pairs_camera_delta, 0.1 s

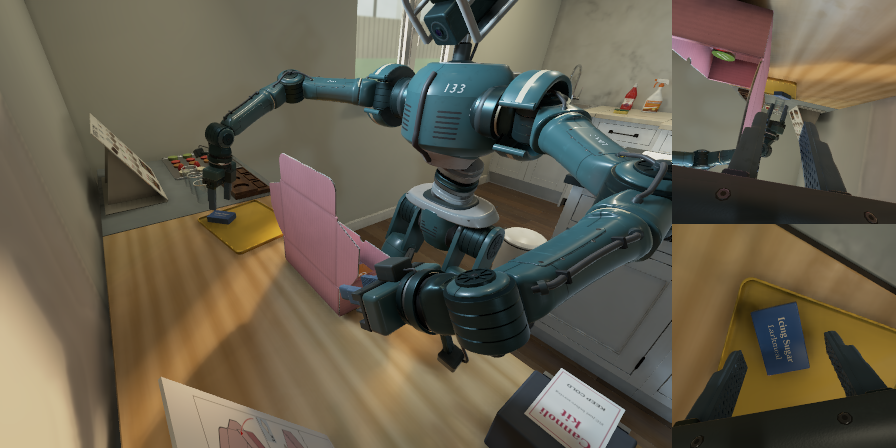R -366 -74 965, -19 85 50, 23 -46 86, 72. L 33 95 460, -50 7 86, -82 28 -50, 30. Base. Camera 481, 1 -87 -49

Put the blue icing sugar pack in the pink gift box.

R: position x=-4 y=+0 z=+0 rotation rx=-0.1 ry=-0.1 rz=+0.5 | L: position x=+0 y=+0 z=+0
